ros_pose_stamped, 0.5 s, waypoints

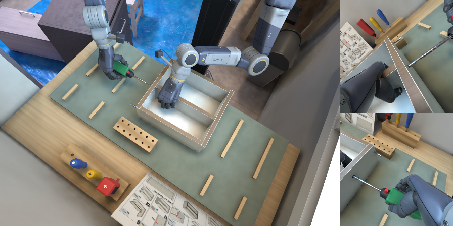R 470 -186 115, -39 31 -87, 92 3 -40, 36, tips 15 19 125, 19 69 125, 3 70 125, -12 69 122, -29 67 109. L 475 28 64, -4 0 -100, -100 3 4, 10, tips 15 -29 123, 21 -55 125, 3 -55 125, -12 -54 121, -28 -53 109. Base. Camera 798 170 840, -34 -12 -93, -49 87 7
right_pose: {position: {x: 0.4696, y: -0.1858, z: 0.1155}, orientation: {x: -0.696, y: -0.670, z: 0.032, w: 0.256}}
right_gripper: {position: 0.0356}
right_thumb: {thumb_x: 0.0145, thumb_y: 0.0188, thumb_z: 0.1250}
right_index: {index_x: 0.0191, index_y: 0.0692, index_z: 0.1254}
right_middle: {middle_x: 0.0034, middle_y: 0.0695, middle_z: 0.1251}
right_ring: {ring_x: -0.0124, ring_y: 0.0691, ring_z: 0.1215}
right_little: {little_x: -0.0288, little_y: 0.0675, little_z: 0.1093}
left_pose: {position: {x: 0.4754, y: 0.0280, z: 0.0638}, orientation: {x: 0.695, y: -0.719, z: -0.015, w: 0.013}}
left_gripper: {position: 0.0104}
left_thumb: {thumb_x: 0.0149, thumb_y: -0.0295, thumb_z: 0.1235}
left_index: {index_x: 0.0212, index_y: -0.0546, index_z: 0.1254}
left_middle: {middle_x: 0.0032, middle_y: -0.0552, middle_z: 0.1250}
left_ring: {ring_x: -0.0123, ring_y: -0.0543, ring_z: 0.1212}
left_little: {little_x: -0.0282, little_y: -0.0532, little_z: 0.1094}
base: {forward: 0.0000, left: 0.0000, turn_left: 0.000}

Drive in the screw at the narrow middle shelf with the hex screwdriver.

right_pose: {position: {x: 0.4693, y: -0.1798, z: 0.1172}, orientation: {x: -0.696, y: -0.666, z: 0.037, w: 0.266}}
right_gripper: {position: 0.0206}
right_thumb: {thumb_x: 0.0250, thumb_y: 0.0718, thumb_z: 0.0990}
right_index: {index_x: 0.0196, index_y: 0.0433, index_z: 0.1166}
right_middle: {middle_x: 0.0043, middle_y: 0.0557, middle_z: 0.1203}
right_ring: {ring_x: -0.0116, ring_y: 0.0623, ring_z: 0.1197}
right_little: {little_x: -0.0278, little_y: 0.0649, little_z: 0.1090}
left_pose: {position: {x: 0.4729, y: 0.0268, z: 0.0597}, orientation: {x: 0.699, y: -0.715, z: -0.020, w: 0.020}}
left_gripper: {position: 0.0000}
left_thumb: {thumb_x: 0.0197, thumb_y: -0.0585, thumb_z: 0.1115}
left_index: {index_x: 0.0197, index_y: -0.0377, index_z: 0.1176}
left_middle: {middle_x: 0.0047, middle_y: -0.0491, middle_z: 0.1218}
left_ring: {ring_x: -0.0112, ring_y: -0.0464, ring_z: 0.1173}
left_little: {little_x: -0.0256, little_y: -0.0495, little_z: 0.1085}
